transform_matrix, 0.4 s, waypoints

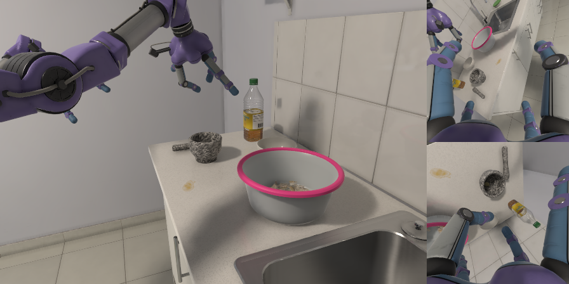R 911 -361 1228, 49 -2 -87, 80 -38 46, 34, tips 0 -26 178, 144 0 160, 0 27 179, -144 0 159. L 738 1 1215, -4 -87 -50, -100 -1 10, 195, tips 0 110 179, 110 0 179, 0 -110 179, -110 0 179. Camera 85 -793 1386, 84 41 -37, 42 -90 -4
right matrix: 0.337 0.801 0.494 0.911 0.925 -0.379 -0.017 -0.361 0.174 0.463 -0.869 1.228; gripper: 0.034; thumb: 0.000 -0.026 0.178; index: 0.144 0.000 0.160; middle: 0.000 0.027 0.179; ring: -0.144 0.000 0.159
left matrix: 0.089 -0.995 -0.036 0.738 -0.498 -0.013 -0.867 0.001 0.863 0.095 -0.497 1.215; gripper: 0.195; thumb: 0.000 0.110 0.179; index: 0.110 0.000 0.179; middle: 0.000 -0.110 0.179; ring: -0.110 0.000 0.179

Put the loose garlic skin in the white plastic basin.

done
